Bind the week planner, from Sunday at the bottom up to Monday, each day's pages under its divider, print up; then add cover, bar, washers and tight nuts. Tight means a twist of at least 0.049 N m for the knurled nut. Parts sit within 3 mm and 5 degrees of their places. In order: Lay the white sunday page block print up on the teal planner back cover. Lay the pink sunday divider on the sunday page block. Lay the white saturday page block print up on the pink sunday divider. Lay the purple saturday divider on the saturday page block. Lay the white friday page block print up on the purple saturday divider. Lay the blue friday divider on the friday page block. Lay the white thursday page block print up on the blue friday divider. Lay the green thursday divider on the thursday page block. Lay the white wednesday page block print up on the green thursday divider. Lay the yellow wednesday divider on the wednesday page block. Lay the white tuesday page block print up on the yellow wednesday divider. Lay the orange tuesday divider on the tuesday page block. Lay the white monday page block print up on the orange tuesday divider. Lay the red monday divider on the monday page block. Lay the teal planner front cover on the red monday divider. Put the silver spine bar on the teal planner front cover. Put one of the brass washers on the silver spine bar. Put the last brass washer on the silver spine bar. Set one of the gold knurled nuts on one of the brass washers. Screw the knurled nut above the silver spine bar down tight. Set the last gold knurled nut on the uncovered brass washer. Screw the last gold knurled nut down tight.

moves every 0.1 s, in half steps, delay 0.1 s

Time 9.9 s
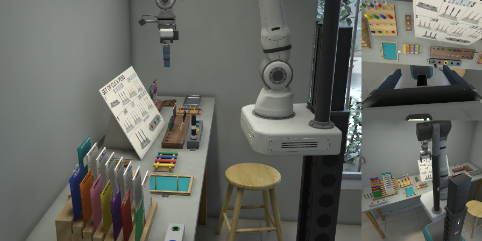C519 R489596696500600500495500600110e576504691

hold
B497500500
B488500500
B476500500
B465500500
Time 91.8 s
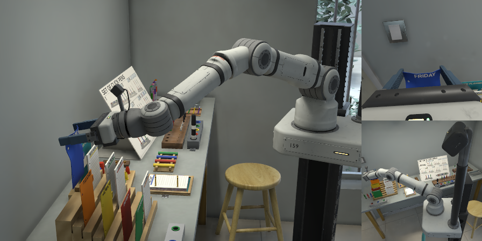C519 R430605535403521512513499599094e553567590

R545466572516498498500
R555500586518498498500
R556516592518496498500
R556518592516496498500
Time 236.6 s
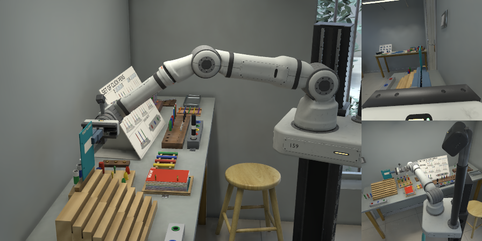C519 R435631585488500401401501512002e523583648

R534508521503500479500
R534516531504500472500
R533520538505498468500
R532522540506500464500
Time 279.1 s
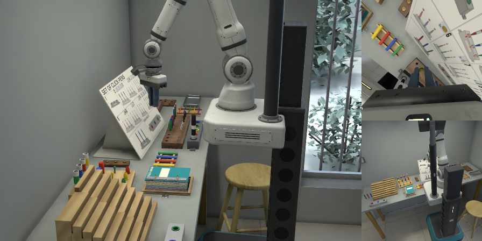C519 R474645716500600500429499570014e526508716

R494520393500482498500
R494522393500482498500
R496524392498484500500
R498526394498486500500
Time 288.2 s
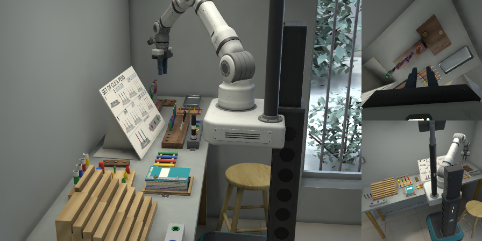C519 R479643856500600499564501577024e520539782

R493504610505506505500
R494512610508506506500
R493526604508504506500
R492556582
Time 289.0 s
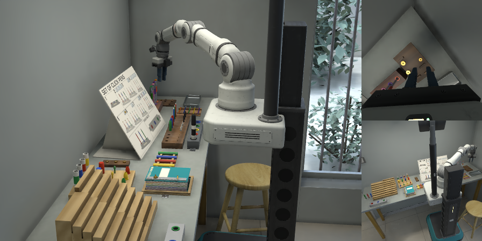C519 R476664889495600504567500574024e517582804

R494584501
R496560501
R498536500
R498514500
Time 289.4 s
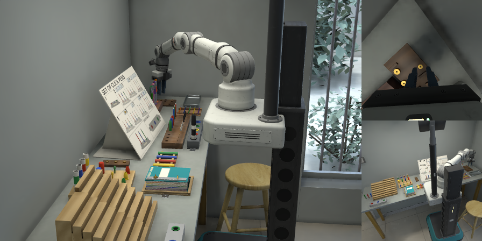C519 R476680890495600504567500574024e516595806

hold
R500498500
hold
R500500500
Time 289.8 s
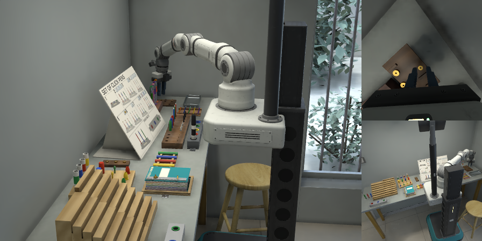C519 R475681890495600504567500574024e516596806

R500508498
R501516494
R500524492
R499528494
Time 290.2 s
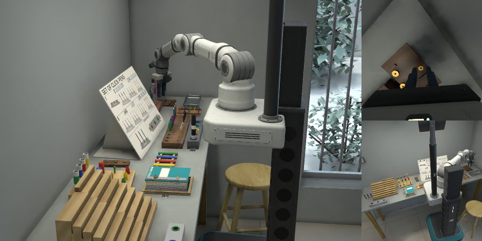C519 R476683889495600504567500574024e516596806

R499528496
R500520498
R502510498
hold
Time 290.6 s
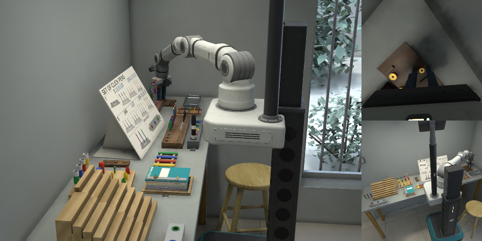C519 R475688888495600505567500574024e516599806

hold
R500502500500498500492
hold
R500502500500500500500
hold
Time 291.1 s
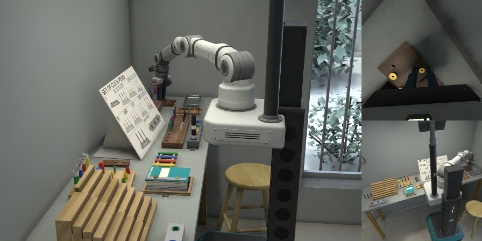C519 R475688888495600505567500575023e516598806

R502502502500500500493
hold
R500502500
hold
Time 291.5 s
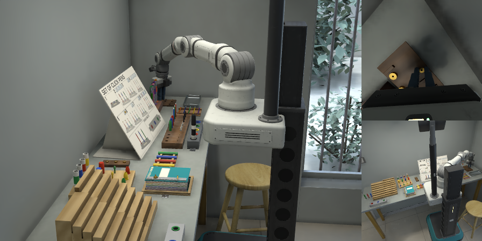C519 R475688888495600504567500575013e516599806

R500502500500500500495
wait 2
R500490500
R500476500
R500452500
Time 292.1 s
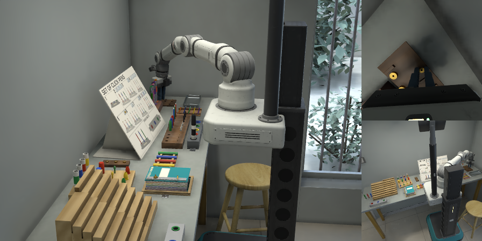C519 R475687888495600504567500575013e516598806

R502432500
R503412497500502500500
R505398497500504500500
R507390496500504500500
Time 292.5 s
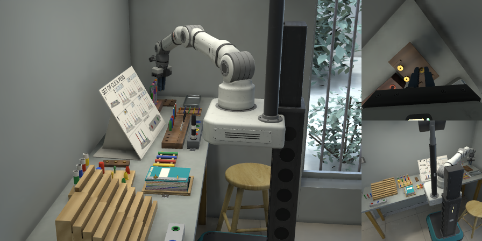C519 R476671888494600505567500574013e516587805

R508392490500504498500
R507402470497502497500
R507416443495500497500
R507444416495500497500
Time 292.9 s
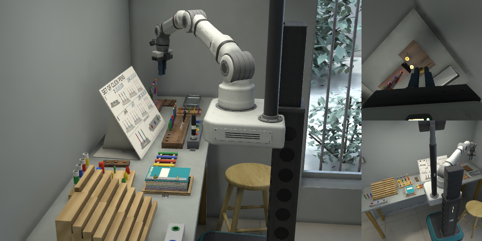C519 R477649884496600504569500572013e518569801

R507472398495498495500
R506490392494496493500
R506496390495494495500
R507498390497494497500
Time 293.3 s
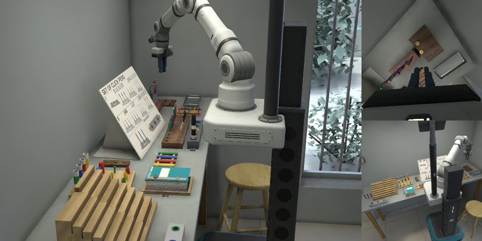C519 R479643862499600501568500574013e519547789

R507498390498494498500
R505500388498494500500
R506500390498494500500
R507498390498492498500
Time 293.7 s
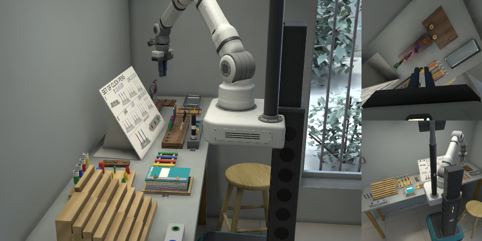C519 R480643838500600500564500577013e521532775

R506498390500492498500
R504500390500490500500
R503498388498488500500
R501498389498488500500
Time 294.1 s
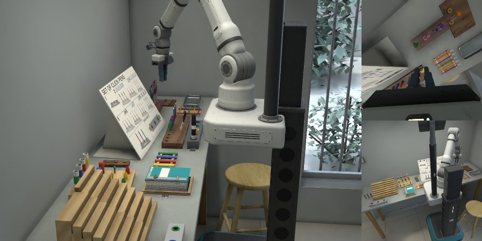C519 R481643815500600501559499581013e523521762

R499498389498486500500
R497500390498484500500
R495500390500482500500
R494498393500480500500
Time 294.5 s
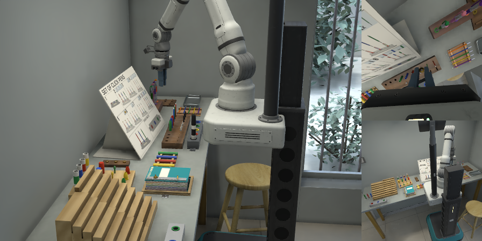C519 R481643791500600500549500587013e525514749

R493498391498478500500
R491500391498476500500
R489500392498476500500
R487500390498474498500
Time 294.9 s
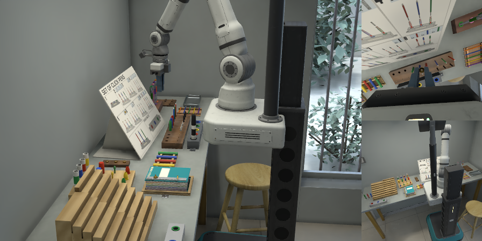C519 R479642767500600501534499594013e527510737

R487500390500470500500
R488500392500468500500
R489502392498468500500
R489504392498468500500
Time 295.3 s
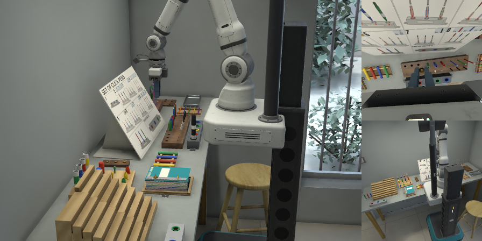C519 R477642743500600501513499599013e528508726

R491506391498466500500
R497508390498466500500
R501512389498466500500
R502514391498464500500
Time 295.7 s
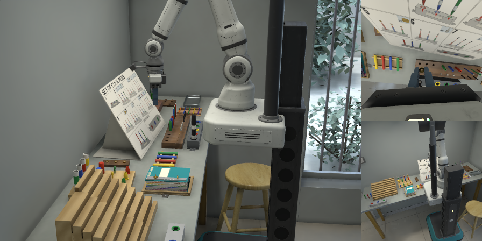C519 R476644720500600501488499599013e528507718

R506518392498464498500
R510520391498466498500
R512522393498466500500
R516524392498466500500
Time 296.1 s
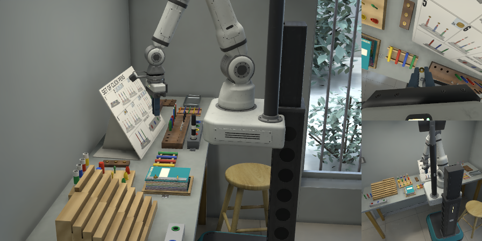C519 R478648697500600501463499593013e525509708

R519526393498466500500
R521528395498466498500
R523530396498468498500
R526532398498470500500
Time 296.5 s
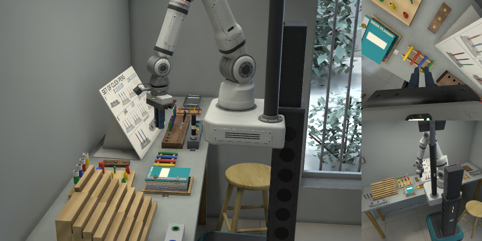C519 R483654674500600500441500581013e521512696

R528532397500470500500
R527532395500472500500
R527534395498474498500
R525534396498476498500
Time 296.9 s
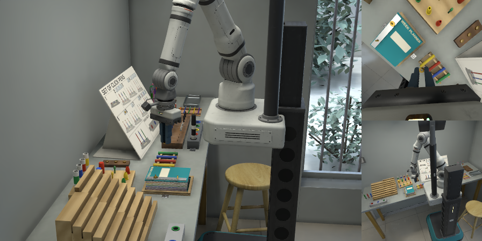C519 R489661652500600501425499566013e519517681

R525532396498476500500
R525530394498478500500
R523526396500480500500
R517522406500484500500
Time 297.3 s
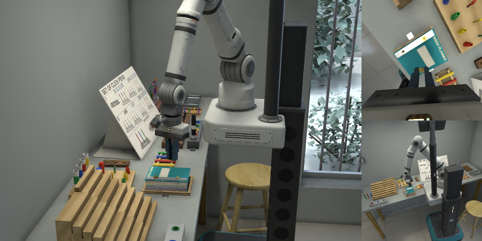C519 R495667630500600500415500553013e520524666

R515518421498488498500
R512514444498492498500
R506508466
R502502483500498500500
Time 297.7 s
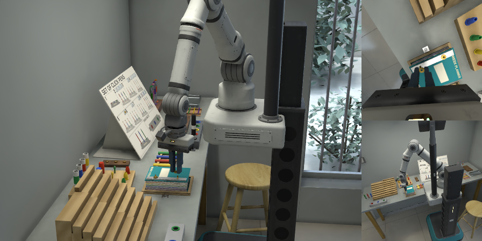C519 R498671615500600500411500546013e522531655

hold
hold
hold
R501504506
R505508513
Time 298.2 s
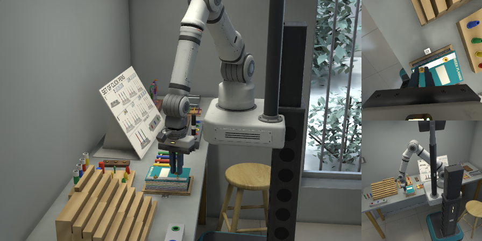C519 R498671614500600500411500545013e522531654

R505510511
R504512507
R501510504
R500506500
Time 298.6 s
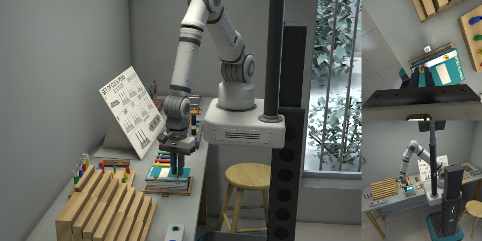C519 R499673616500600500411500545013e522532654

R500504498
R497504497
R498502498
R500502500
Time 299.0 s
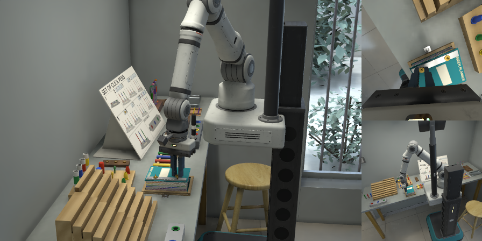C519 R499675616500600500411500545013e521533653

R500506502
R500510500
hold
hold
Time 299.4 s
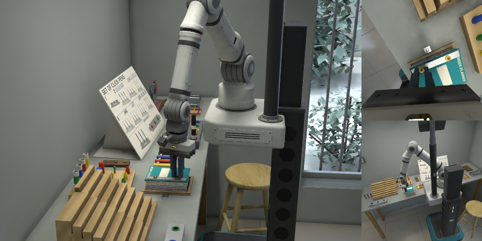C519 R499676616500600500411500545013e521534652

hold
R500500500500500500511
hold
hold
hold
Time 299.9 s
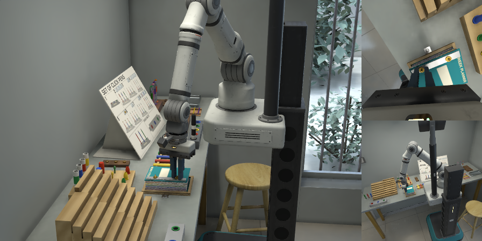C519 R499676616500600500411500545018e521534652

hold
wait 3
R500488502
R499476504
R497466521
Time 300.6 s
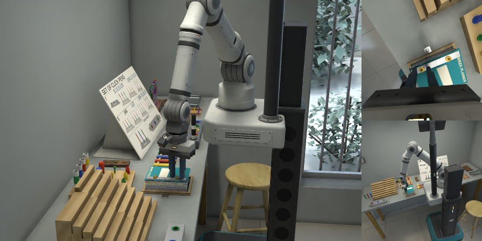C519 R499675616500600500411500545024e521533653

R491462543
R484468571500504500500
R480478593500510500540
R477480604500514500500
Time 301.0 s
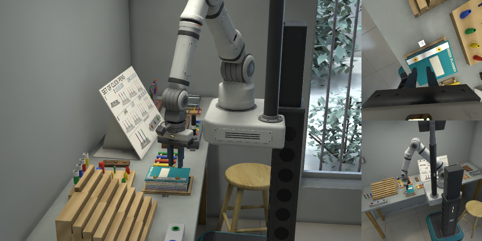C519 R497668625500600500411500546024e521527661

R475476604500514500500
R472472603500516500500
R470468601500518500500
R469466599502520502500
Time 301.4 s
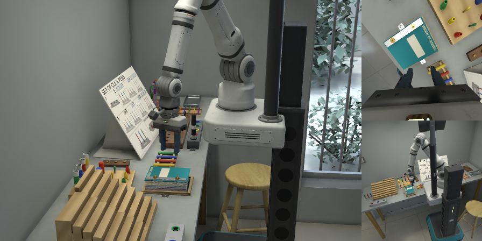C519 R492663647500600499417501556051e519519675

R469468599502522502500
R469468599502522500500
R470468601502524500500
R470468601502526500500
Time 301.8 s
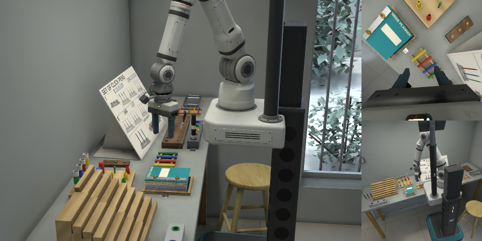C519 R485656668500600499427501568064e520513691

R472470603502526500500
R475472604500526502500
R479474605500528502500
R483476606502528500500
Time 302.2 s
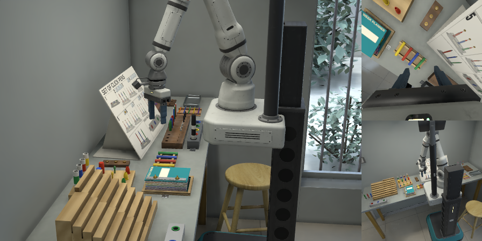C519 R479650691500600499441501581064e523509704

R485480606502528500500
R488482607502528500500
R492484609502530500500
R496486610502528500500
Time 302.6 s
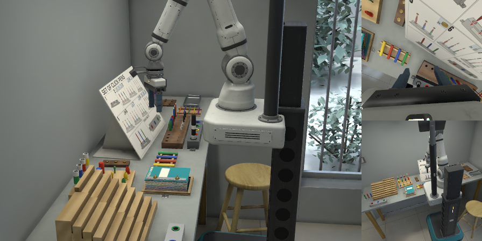C519 R476645713500600499459501591064e527508715

R498490609502528500500
R503492610502528500500
R505494612502526500500
R507496611502526500500
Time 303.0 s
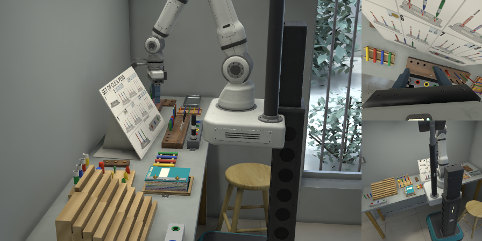C519 R476643737500600499479501598064e528508723

R511498610502526500500
R511500610502524500500
R509500611502520500500
R505500612502518500500
